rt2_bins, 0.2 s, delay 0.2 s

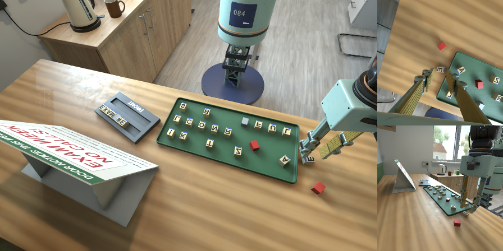R 822 349 65, 0 0 -100, 25 -97 0, 44. Camera 1179 107 592, -51 -23 -83, -33 94 -5

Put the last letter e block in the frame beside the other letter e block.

0 128 128 118 128 128 128 191
